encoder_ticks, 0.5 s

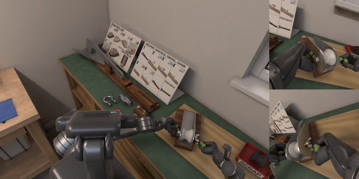R joints 49 39 -58 86 94 -36 44, 538 -56 70, -19 89 -41, 96 9 -26, 0, tips 21 44 80, 17 47 124, 6 43 74, -10 40 66, -22 39 60. L joints 23 23 -32 115 13 -62 85, 512 59 86, 31 -70 -64, -91 -41 0, 9, tips 15 -31 124, 15 -63 125, 7 -46 63, -11 -43 55, -22 -42 50. Torso joints 297. Base. Camera -58 -176 941, 51 52 -69, 72 -69 1
2603,2491,1389,3021,3121,1643,2553,0,21,44,80,17,47,124,6,43,74,-10,40,66,-22,39,60,2305,2310,1685,3361,2194,1339,3017,9,15,-31,124,15,-63,125,7,-46,63,-11,-43,55,-22,-42,50,297,0,0,2048

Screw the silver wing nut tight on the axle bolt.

2614,2511,1390,3056,3107,1635,2592,0,21,44,80,17,48,125,6,43,74,-10,40,66,-22,38,60,2301,2308,1683,3368,2189,1336,3019,0,16,-60,112,21,-34,112,7,-46,63,-11,-44,55,-22,-42,50,297,0,0,2048
